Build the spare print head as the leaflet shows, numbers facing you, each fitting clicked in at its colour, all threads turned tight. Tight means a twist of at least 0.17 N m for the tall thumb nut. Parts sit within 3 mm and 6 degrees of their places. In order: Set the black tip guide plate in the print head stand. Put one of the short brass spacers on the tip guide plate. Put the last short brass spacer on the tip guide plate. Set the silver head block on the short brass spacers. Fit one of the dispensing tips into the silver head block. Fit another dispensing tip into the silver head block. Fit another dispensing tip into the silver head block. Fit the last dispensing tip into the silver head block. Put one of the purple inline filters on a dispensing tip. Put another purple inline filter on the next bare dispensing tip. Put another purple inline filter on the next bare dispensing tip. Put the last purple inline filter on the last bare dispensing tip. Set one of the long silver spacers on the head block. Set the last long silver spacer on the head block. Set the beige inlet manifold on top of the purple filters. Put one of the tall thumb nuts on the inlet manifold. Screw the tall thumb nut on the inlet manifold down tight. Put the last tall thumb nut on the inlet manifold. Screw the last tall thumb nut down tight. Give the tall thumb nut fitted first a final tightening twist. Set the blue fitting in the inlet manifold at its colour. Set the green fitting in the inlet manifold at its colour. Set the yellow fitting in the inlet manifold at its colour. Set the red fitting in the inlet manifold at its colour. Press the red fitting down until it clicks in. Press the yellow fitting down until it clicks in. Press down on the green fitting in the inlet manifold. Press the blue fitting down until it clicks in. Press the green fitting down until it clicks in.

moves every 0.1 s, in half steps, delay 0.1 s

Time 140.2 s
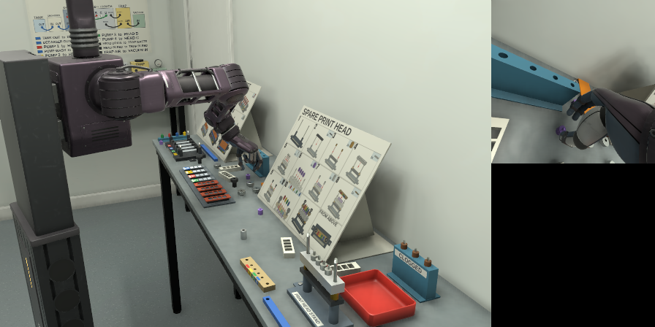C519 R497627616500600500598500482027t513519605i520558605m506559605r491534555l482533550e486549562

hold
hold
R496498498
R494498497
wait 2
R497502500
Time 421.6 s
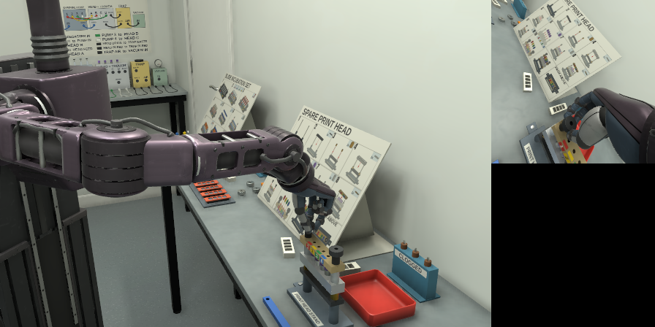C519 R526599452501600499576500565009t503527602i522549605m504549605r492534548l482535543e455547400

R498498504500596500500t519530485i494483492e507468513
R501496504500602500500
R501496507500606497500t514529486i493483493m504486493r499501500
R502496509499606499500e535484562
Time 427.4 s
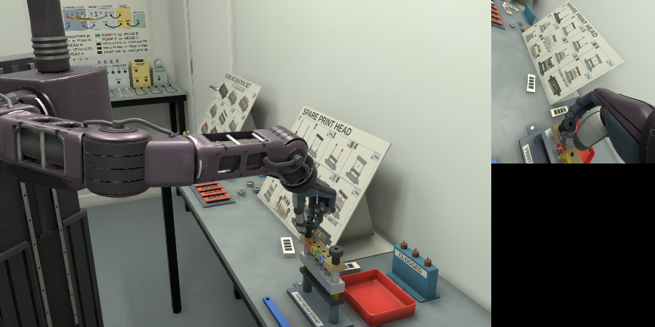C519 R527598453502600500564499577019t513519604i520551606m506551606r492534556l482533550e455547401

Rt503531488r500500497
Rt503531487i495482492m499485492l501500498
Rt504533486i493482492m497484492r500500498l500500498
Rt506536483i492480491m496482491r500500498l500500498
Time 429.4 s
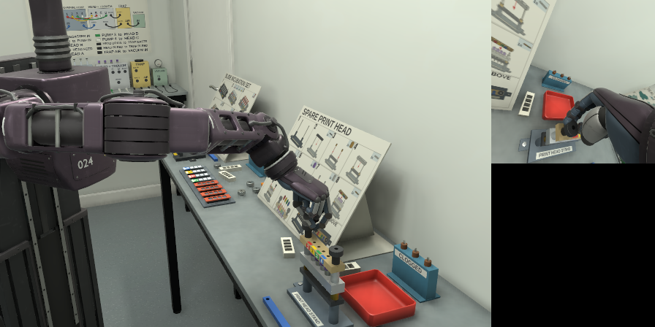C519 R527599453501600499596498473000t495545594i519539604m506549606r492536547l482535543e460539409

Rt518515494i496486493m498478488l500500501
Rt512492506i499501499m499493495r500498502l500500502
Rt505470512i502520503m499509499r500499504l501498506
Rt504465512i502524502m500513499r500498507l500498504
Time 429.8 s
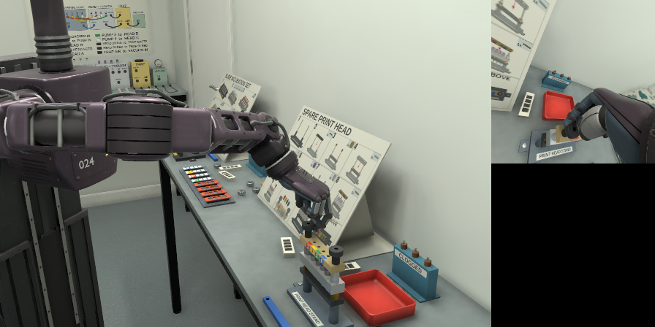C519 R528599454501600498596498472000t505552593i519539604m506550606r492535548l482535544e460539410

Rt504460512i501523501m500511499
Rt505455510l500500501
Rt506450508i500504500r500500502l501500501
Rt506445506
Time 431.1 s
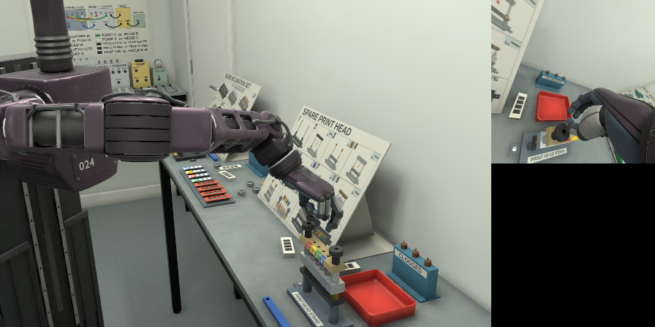C519 R530597450503600498595497470010t515540600i520563605m506563605r492534556l482533550e460538409

Rt499444501
R475500520t499445501e503494506
R475484520t498445501
R481468520t499446501
R486452521t499448501
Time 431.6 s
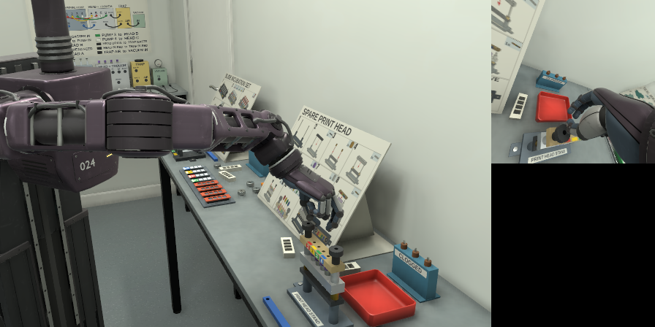C519 R530597450502600498595497470011t513539600i520563605m506563605r492534556l482533550e460536409

R518456508500484503500t501483498
R562462497501464504500t501516501
R584468488501444504500t501523502
R583468481501434501500t500519501
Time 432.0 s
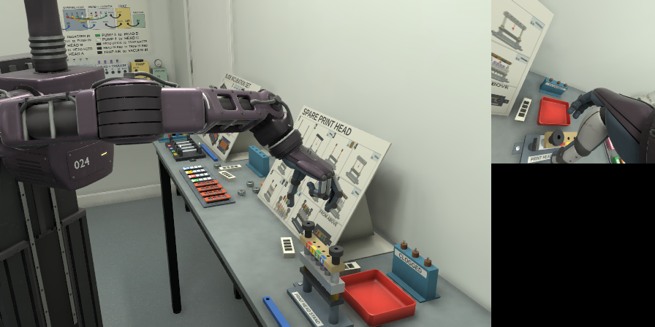C519 R531588453500600498598500481053t513497604i520563605m506563605r492534556l482533550e460534411

R566472472501432499500
R550480460501434499500
R525496447501436499500
R501508436501434499500
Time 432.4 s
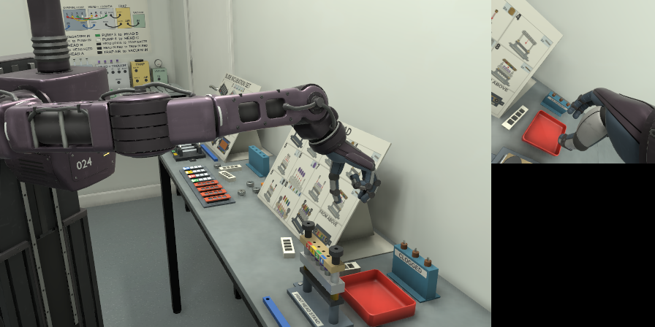C519 R546583447499600499597501524034t513516605i520563605m506563605r492534556l482533550e462539414

R476518432501432499500
R458524436501432499500
R449530447500442500500
R448534458500454500500
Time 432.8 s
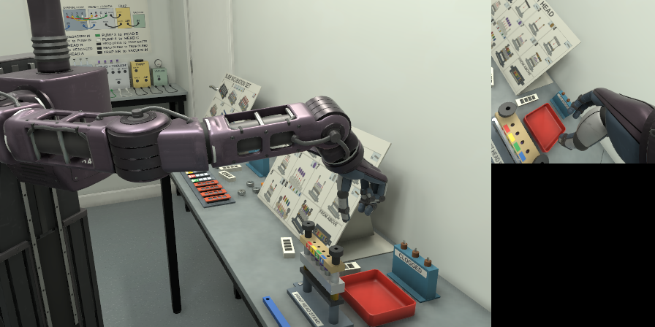C519 R543586435499600500577500564034t513516605i520563605m506563605r492534556l482533550e461546410

R462540473497472500500e480520469
R477542486
R489540497500496500500
R496536501
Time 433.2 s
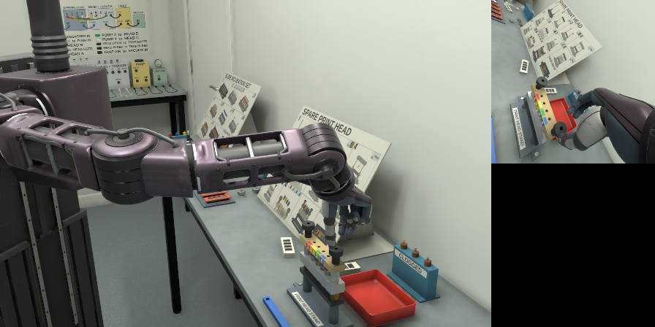C519 R536593428500600500562500579034t513516605i520563605m506563605r492534556l482533550e458551404

R500524503
R500510503
hold
hold
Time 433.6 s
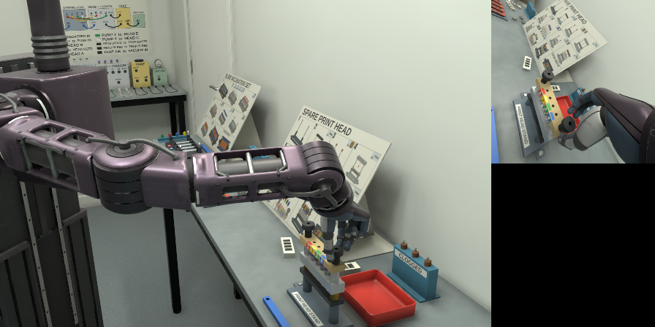C519 R535598428500600501561500579034t513516605i520563605m506563605r492534556l482533550e457554404

hold
Rt500505500i500495500m499495500
R497498503
Rt500506500i500495500m500495500
Rt500506500i500495500m500495500
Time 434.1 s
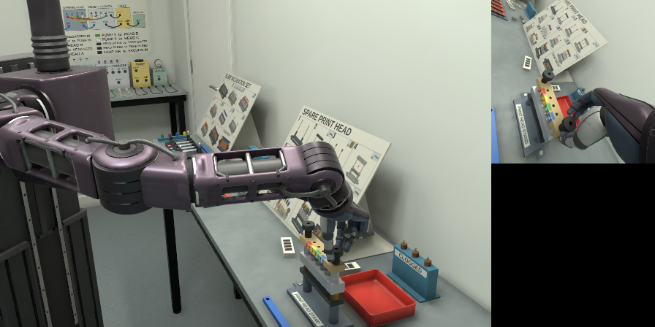C519 R535598428500600500561500579027t513519605i520559605m505559605r492534556l482533550e457554404

R497498503t500505500i500495500m500495500
Rt500500499i500495500m500495500
Ri500494500m500495500
R500500503499506501500t501511497i499496498m500496498
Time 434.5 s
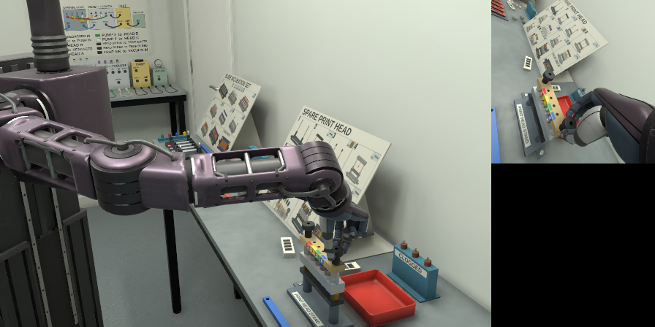C519 R535598428500600500561500579019t513523605i520554606m505554605r492534556l482533550e457554404

R499500501499538501500t503528490i498489496m500490495r500500498l500500498
R497500500497572500500t506541479i497483492m499484491
R497498503500592497500t507542476i496480491m499483490r500500497l501500498
R498498504500598497500t509540477m499481490l501500498e481458471
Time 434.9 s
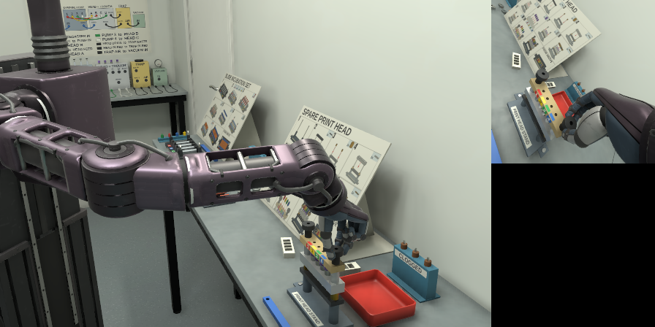C519 R535598427499600499577501564014t510526604i521552605m505553605r492534554l482533549e454553399

R501498504501600499500i496479491r500500498
R501498499500602500500t517539477m501480489r500500498l500500498
R500496497501602499500t521539477i499483492r500500498l500500498
R500496503500596497500
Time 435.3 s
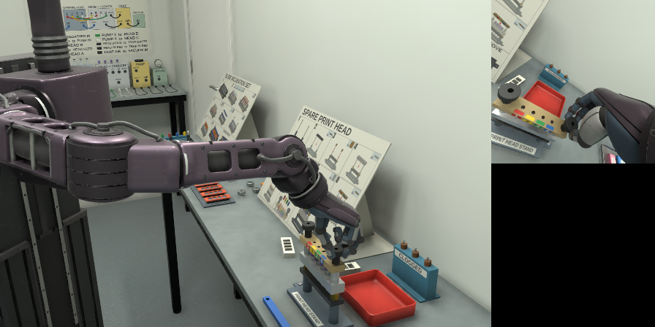C519 R535599428499600500600501504007t501530602i523548604m503551604r492533552l483533547e452546396

R500494503499566499500t517535480i493482492m499479490r500500498l500501498
hold
hold
Rt521532482i495482491m499477488r500501498l500501499
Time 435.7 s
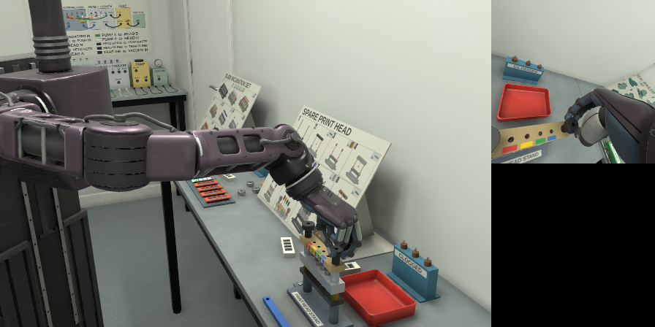C519 R535599428501600500592499460000t496537599i521547604m505553605r492533549l482534544e455545401

R497496500
Rt520527485i495484492m499479489r500501500
Rt516511497i497494497m500490495r500500502l501499502
Rt517490505i499508500m501503499r500499505l500499504
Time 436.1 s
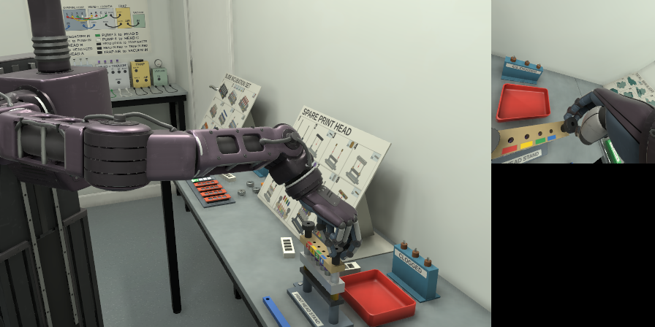C519 R535598428501600500592499460000t495538599i521547605m504553606r492534548l482535543e456545401

Rt517482506i501513501m501508500l500499504
Rt518481505i499514501m501508500
Rt515483502i500509500r500500502
Rt507493501i500503500m500502500l500500501
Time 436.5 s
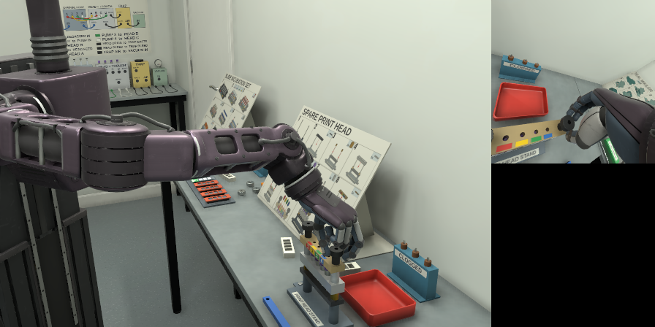C519 R535598427501600500591499460029t510519604i520560606m505560605r492533553l482534548e455545401

Rt501500500i500499500r500500502l500500501
Rt498503500m500499500l500500501
R499500501l500499502
hold
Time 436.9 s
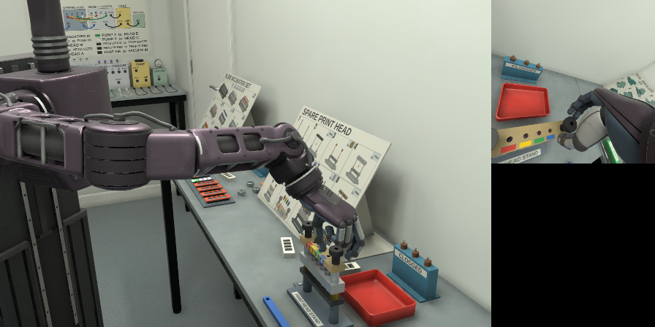C519 R535598428500600500592500460032t514516604i520561605m505561605r492533555l482533549e456545401

hold
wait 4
R500494503
R500484503e503486503
R497474503e499482499
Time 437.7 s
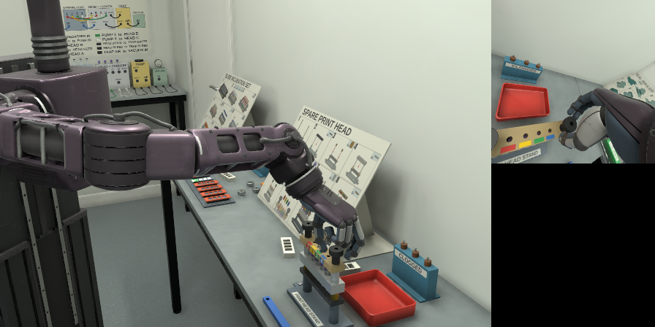C519 R535598428500600500592500460030t513518604i520561605m505560605r492533555l482532550e456545401

R497472503e500480500
R499476501
R500488503
hold
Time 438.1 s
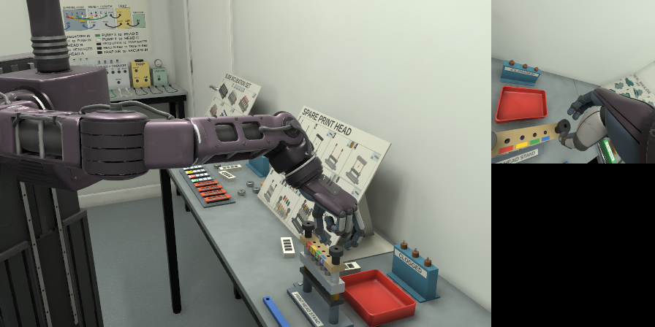C519 R535593428500600500592500460030t513518604i520561605m505560605r492533555l482532550e455541401

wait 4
Ri500501500
Rt499494501i499508501m499492495
Rt499484501i496519501m499479480
Rt500476500i496524499m499479468
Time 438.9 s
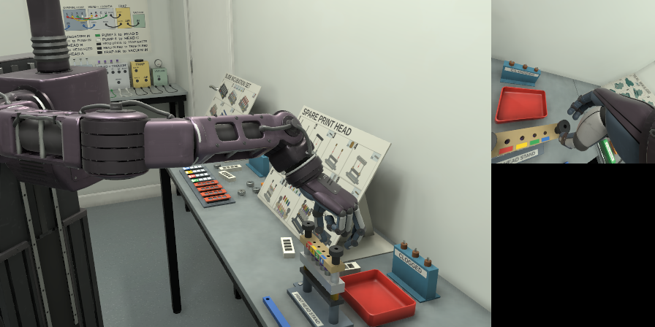C519 R535593428500600500592500460031t513517605i520563606m505559604r492533555l482532550e455541401

Rt500478498i495520497m502487468
Ri496511497m501495480
hold
Rm500499495
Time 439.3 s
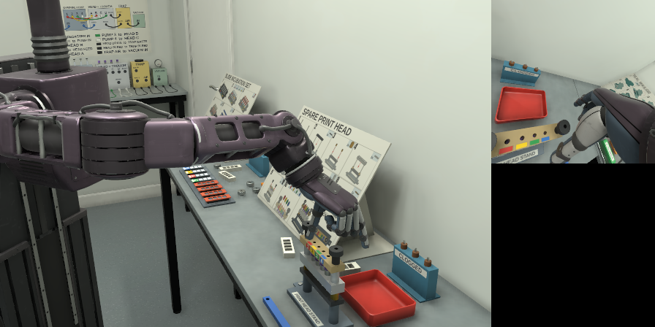C519 R535593428500600500592500460058t512492604i514588604m505537568r492533555l482532550e455541401

Rm500500496
R496490504t500511501i499484502
R491476505i500483502
R480466513t500514501i500486501
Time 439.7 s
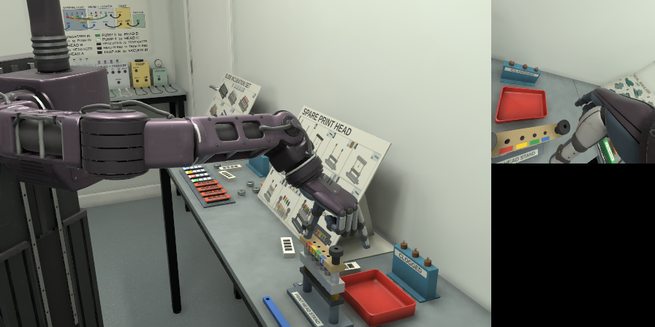C519 R535593428500600500592500460056t512492604i513586605m505536563r492533555l482532550e455541401

R462464521t500511500i500490500e485460487
R446470530t500511500i500490500e484446488
R432474535t500511500i500490500e478430491
R429482538t500510500i500493500e479434495
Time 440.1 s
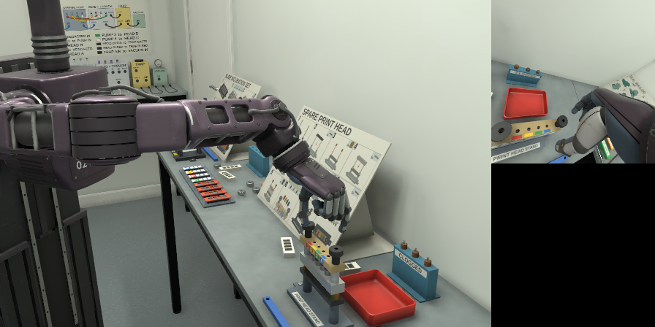C519 R529587431501600500592499460031t512508605i512567606m505536563r492533555l482532550e453534399

R433486534t500509500i500493500e480440499
R445490529t501502499i501492498e486448505
R457492524t502516496i503479494m500500498r500501499l501501498e490460507
R472494517t500505499i500494499m500500499r500501500l501500500e493476504
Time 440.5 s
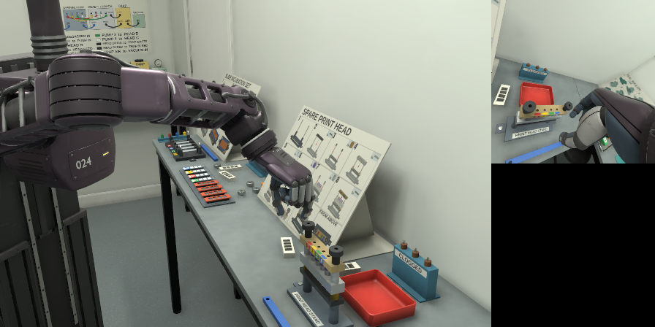C519 R516584437501600500592499460016t513518605i513558605m505536563r492533555l482532550e449522398

R485496511t501516496i502487496m500500498r500501499l500500499
Rt499495502i498511503m500500501r500500501l500500501
hold
hold
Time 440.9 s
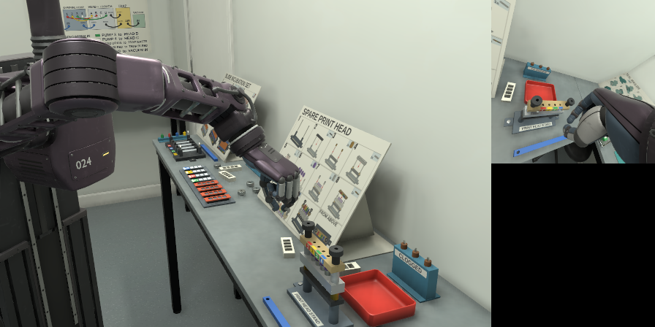C519 R512583439501600500592499460000t514530602i515546603m505536561r492534554l482533549e448519398

hold
hold
hold
R500500506
hold
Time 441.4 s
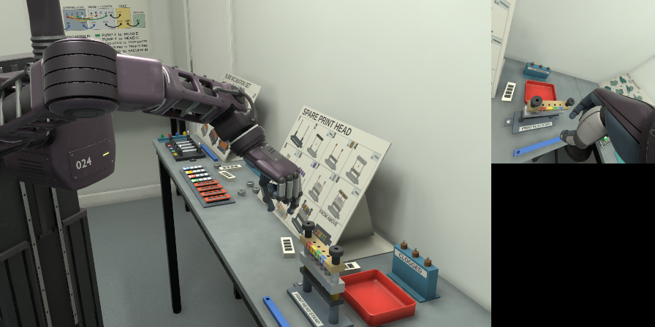C519 R512583439500600500592500460013t513521605i513557605m505536562r492534555l482533550e448519398

R500500503
hold
hold
hold
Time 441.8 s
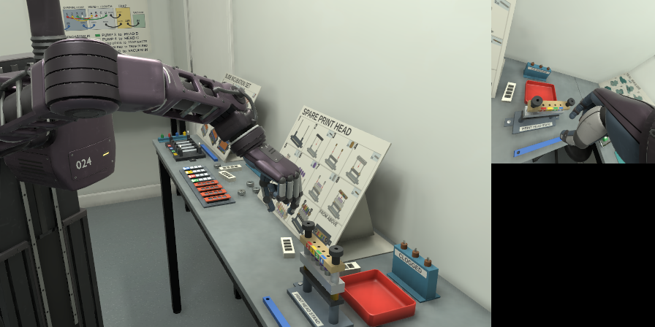C519 R512583439500600500592500460013t513521605i513557605m505536562r492534555l482533550e448519399

B499503504
B498509511
B496516519
B495522527
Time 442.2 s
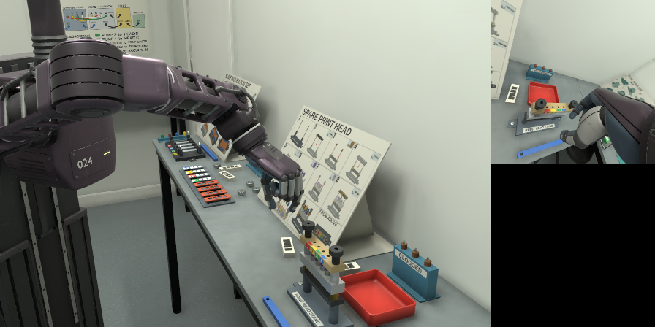C519 R514583443501600500592500462013t513521605i513557605m505536562r492534555l482533550e450519401

B493528535
B491533542
B489538549
R497498503 B487544556
